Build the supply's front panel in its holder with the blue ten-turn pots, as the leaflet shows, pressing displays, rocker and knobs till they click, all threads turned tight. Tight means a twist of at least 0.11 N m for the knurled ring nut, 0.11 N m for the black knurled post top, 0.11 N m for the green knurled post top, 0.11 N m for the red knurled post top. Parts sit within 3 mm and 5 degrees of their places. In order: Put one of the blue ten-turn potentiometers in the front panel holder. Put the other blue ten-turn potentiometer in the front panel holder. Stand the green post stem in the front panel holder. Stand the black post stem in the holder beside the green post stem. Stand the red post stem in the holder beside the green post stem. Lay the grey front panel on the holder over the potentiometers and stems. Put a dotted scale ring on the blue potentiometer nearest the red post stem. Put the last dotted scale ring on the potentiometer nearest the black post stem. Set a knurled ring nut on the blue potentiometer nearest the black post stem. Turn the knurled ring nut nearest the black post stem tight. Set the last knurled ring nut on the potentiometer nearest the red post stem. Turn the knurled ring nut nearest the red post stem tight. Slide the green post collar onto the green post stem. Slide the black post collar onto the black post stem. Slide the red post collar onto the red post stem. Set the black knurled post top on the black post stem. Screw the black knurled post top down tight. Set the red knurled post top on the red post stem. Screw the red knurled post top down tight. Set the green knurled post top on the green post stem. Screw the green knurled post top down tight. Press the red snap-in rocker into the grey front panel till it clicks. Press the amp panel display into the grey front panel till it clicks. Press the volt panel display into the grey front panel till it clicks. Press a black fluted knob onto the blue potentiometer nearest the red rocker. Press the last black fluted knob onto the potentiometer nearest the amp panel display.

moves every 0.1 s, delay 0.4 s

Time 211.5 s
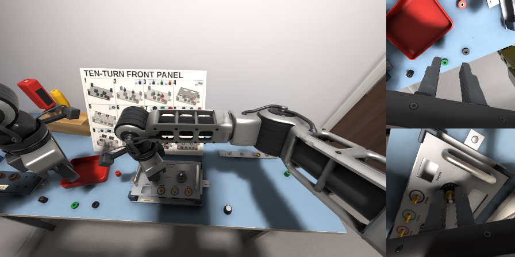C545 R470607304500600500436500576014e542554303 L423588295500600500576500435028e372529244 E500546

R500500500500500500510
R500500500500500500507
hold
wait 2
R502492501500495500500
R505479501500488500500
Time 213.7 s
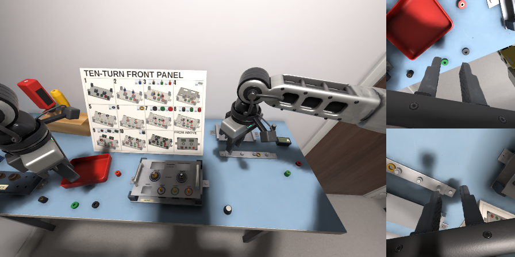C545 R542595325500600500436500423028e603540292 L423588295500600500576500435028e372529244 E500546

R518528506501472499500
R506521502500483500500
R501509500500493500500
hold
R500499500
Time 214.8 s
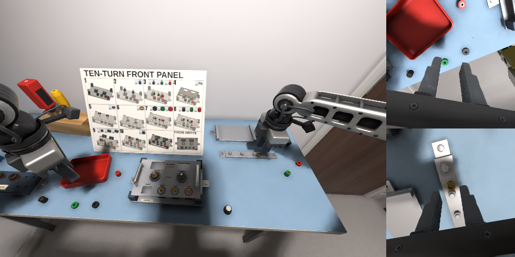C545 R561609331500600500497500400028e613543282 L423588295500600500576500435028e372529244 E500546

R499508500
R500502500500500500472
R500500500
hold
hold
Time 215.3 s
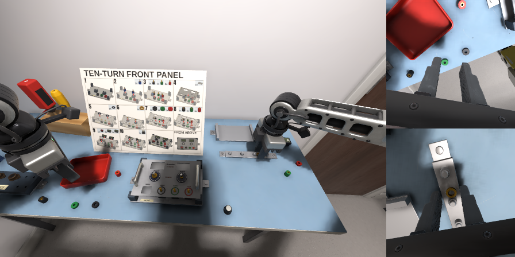C545 R561616331500600500497500400028e612545282 L423588295500600500576500435028e372529244 E500546

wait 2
R499488500500495500500 L494507493500502500500
R498475500500487500500 L487517486500505500503
R493467497500475500500 L481533481500506500500
R487467494500465500500 L480545480500506500500
R480472492499460500500e495485509 L485544484500505500500
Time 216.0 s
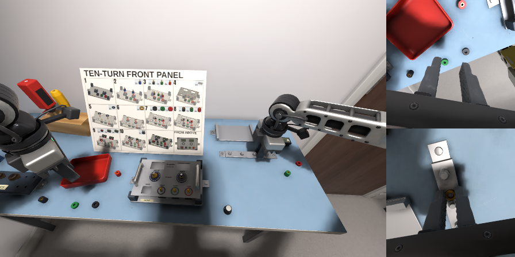C545 R561614331500600500500500400015e612545282 L422589294500600500575500434028e371529242 E500546

R473478490499458499500 L491533490500504500500
R466485488500458499500 L495517496
R461490486500459500500 L498505499
R457495484499459501500
R454498482499458500500
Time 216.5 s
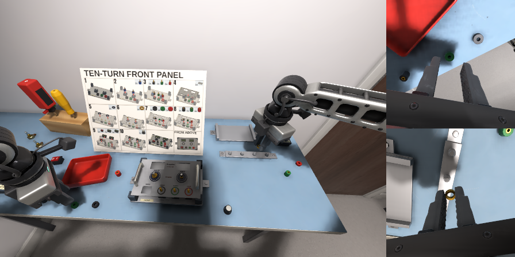C545 R554599328500600500552500415015e610538285 L414608286500600500569500428031e371532232 E500546

R453500482500458500500
R452500482500459500500
R452500482500459501500
R452500482500458501500
R453501482500458500500
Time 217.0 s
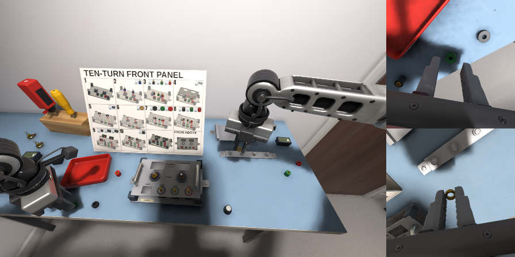C545 R529596318501600500599499485015e597538296 L413610285500600500568500427031e371532231 E500546

R454502483500459500500
R457505484500460500500
R462507485500461501500
R474510490500469501500
R485511495500478500500
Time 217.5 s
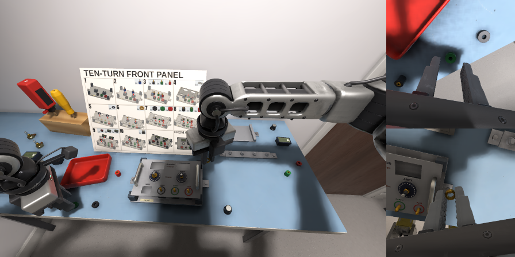C545 R506596309501600500584499554015e575539306 L413610285500600500568500427031e371532232 E500546

R494507498500488500500
hold
hold
R500500500
R501501499
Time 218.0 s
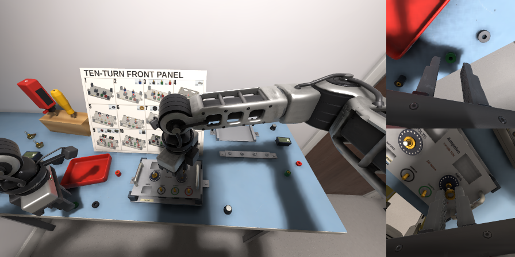C545 R491601304500600500541500591015e563540308 L413610285500600500568500427031e371532231 E500546

R501502499
R501503500
R501505500
R500506500
R500505500
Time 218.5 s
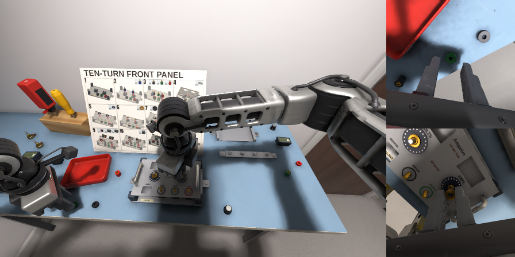C545 R491601303500600500541500591015e563541308 L413610285500600500568500427031e371532232 E500546

R500505500
R500505500
R500505500
R500505500
R500506500
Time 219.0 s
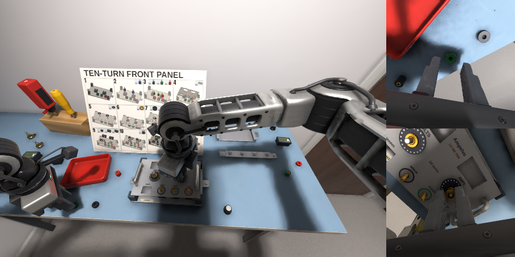C545 R491604303500600500541500591015e563542308 L413610285500600500568500427031e371532231 E500546

R500505500
R500503500
hold
R500500500
hold
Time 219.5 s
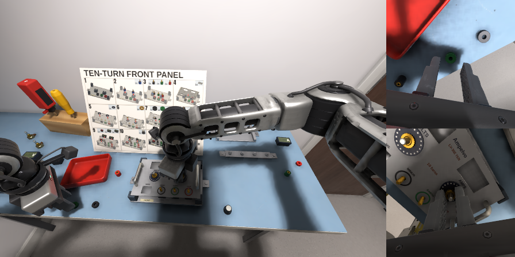C545 R491606303500600500541500591015e563543307 L413610285500600500568500427031e371532232 E500546

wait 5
R500500500500523500504
R500500500500547500500
R500500500500556500500
R500500500500556500500
R500500500500556501500
R500500500500557501500
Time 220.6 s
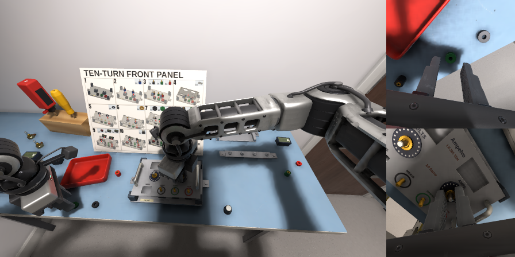C545 R491606303500600500569500572015e563545307 L413610285500600500568500427031e371532231 E500546

R500500500500557500500
R500500500499556500500
R500500500500556500500
R501500500500557500500e501513496
R500500500500557500500
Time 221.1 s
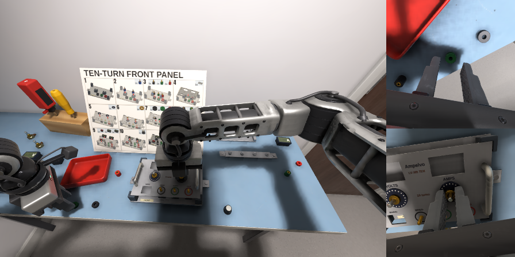C545 R491606303500600500597500475014e563549306 L413610285500600500568500427031e371532231 E500546

R500500500500556500500
R500500500500556500500
R500500500500557500500
R500500500500557500500e499515494
R500500500500556500500
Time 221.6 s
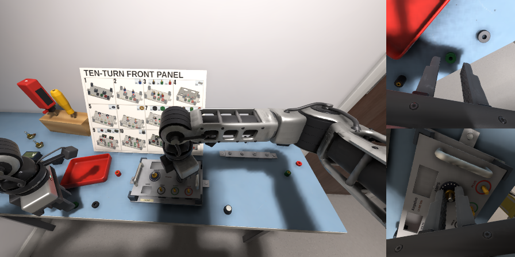C545 R491606303500600500536500407014e563555304 L413610285500600500568500427031e371532231 E500546

R500500500500556500500e500504498
R500500500500557500500
R500500500500557500500e500497501
R500500500500556500500
R501500500500556500500e500498501
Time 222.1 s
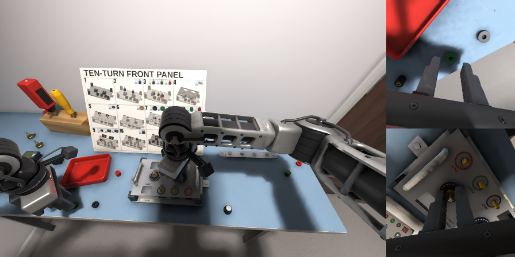C545 R491606303500600500428500430014e563561302 L413610285500600500568500427031e371532231 E500546

R501500500500557500500e500499501
R500500500500557500500e500500500
R500500500500556500500e499500500
R500500500499556500500
R501500500499553500510
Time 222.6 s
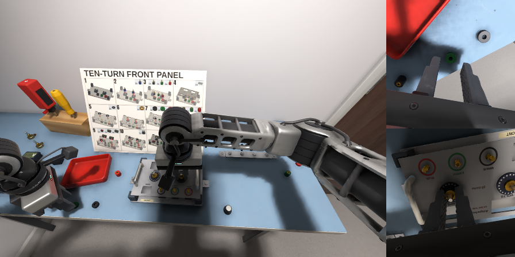C545 R491606303499600500402499518014e563561302 L413610285500600500568500427031e371532231 E500546

R501500499500534500506
R500500499500508500500
R499500500500477500500
R500500500500452500500
R500500500500442500500
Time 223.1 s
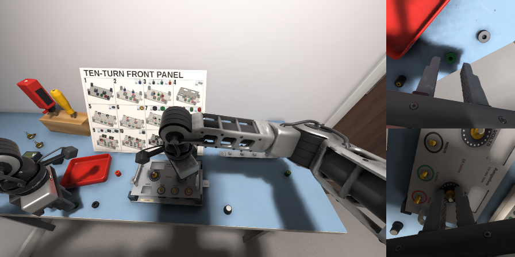C545 R491606303500600500462500592025e563564300 L413610285500600500568500427031e371532231 E500546

R500500500500440500500
R500500500500440500500
R500499500500440500500
R500499500500440500500
R500500500500440500500
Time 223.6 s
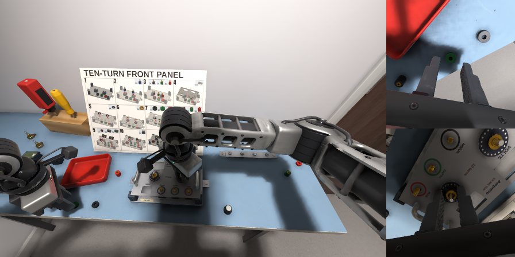C545 R491606303500600500413500550020e563558303 L413610285500600500568500427031e371532231 E500546

R500500500500440501500
R500500500500440501500
R501500500500440500500
R500500500500440500500
R500500501500441500500
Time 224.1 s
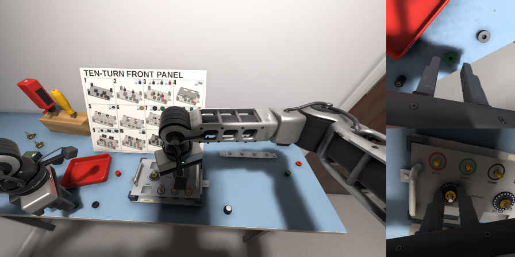C545 R491606303500600500418500443020e564551305 L413610285500600500568500427031e371532231 E500546

R500500500500441500500
R500500500500440501500
R500500500500440501500
R500500500500440500500
R500500500500440500500
